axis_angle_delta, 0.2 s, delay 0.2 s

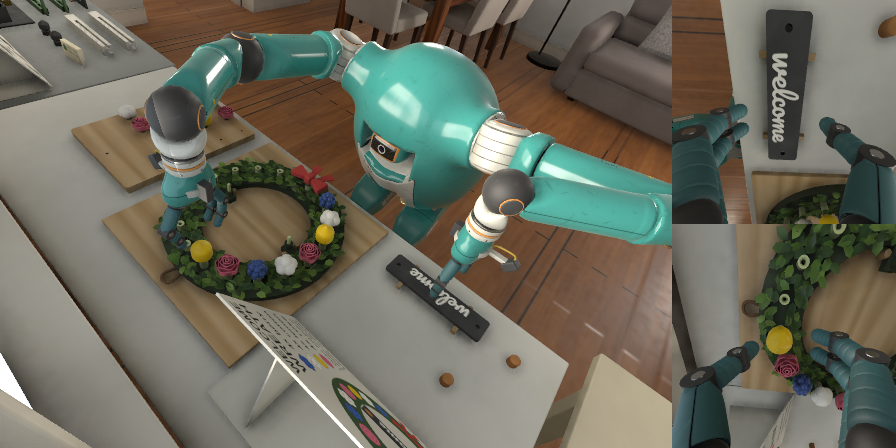R 656 -48 881, 0 1 -100, -98 -21 0, 57, tips 0 -36 145, 12 37 146, -12 38 147. L 339 319 844, -1 0 -100, 100 2 -1, 80, tips 0 49 146, 12 -48 147, -12 -48 147. Base. Camera 855 368 1413, -57 -37 -74, -68 71 16

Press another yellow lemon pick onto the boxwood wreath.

right position: -4.6 -6.8 1.8; rotation: -0.01 0.02 1.00 14.4; gripper: 5.9; thumb: 0.0 -0.2 0.0; index: 0.0 0.0 0.0; middle: 0.0 0.0 0.0
left position: 0.0 0.0 0.0; gripper: 8.0; thumb: 0.0 0.0 0.0; index: 0.0 0.0 0.0; middle: 0.0 0.0 0.0
base: 0.0 0.0 0.0
